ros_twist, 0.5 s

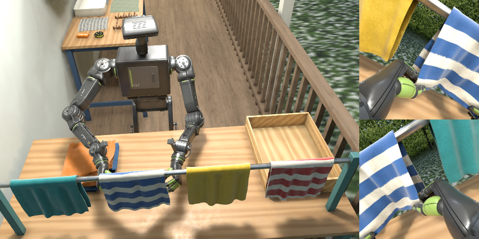R 737 -102 974, 50 78 -37, 86 -50 10, 0, tips 16 40 126, 22 54 126, 5 50 127, -13 47 122, -27 49 109. L 733 78 960, 51 -77 -38, -85 -51 -9, 0, tips 16 -38 125, 22 -52 126, 6 -50 127, -13 -47 122, -28 -49 109. Base. Camera 1599 155 2119, -75 2 -66, 5 100 -3

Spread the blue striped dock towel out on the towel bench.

right_twist: {linear: {x: 0.000, y: -0.004, z: 0.000}, angular: {x: 0.00, y: 0.00, z: 0.00}}
right_gripper: {position: 0.000}
right_thumb: {thumb_x: 0.000, thumb_y: 0.000, thumb_z: 0.000}
right_index: {index_x: 0.000, index_y: 0.000, index_z: 0.000}
right_middle: {middle_x: 0.000, middle_y: 0.000, middle_z: 0.000}
right_ring: {ring_x: 0.000, ring_y: 0.000, ring_z: 0.000}
right_little: {little_x: 0.000, little_y: 0.000, little_z: 0.000}
left_twist: {linear: {x: -0.001, y: 0.003, z: -0.001}, angular: {x: 0.00, y: 0.00, z: 0.00}}
left_gripper: {position: 0.000}
left_thumb: {thumb_x: 0.000, thumb_y: 0.000, thumb_z: 0.000}
left_index: {index_x: 0.000, index_y: 0.000, index_z: 0.000}
left_middle: {middle_x: 0.000, middle_y: 0.000, middle_z: 0.000}
left_ring: {ring_x: 0.000, ring_y: 0.000, ring_z: 0.000}
left_little: {little_x: 0.000, little_y: 0.000, little_z: 0.000}
cmd_vel: {linear: {x: 0.000, y: 0.000}, angular: {z: 0.000}}
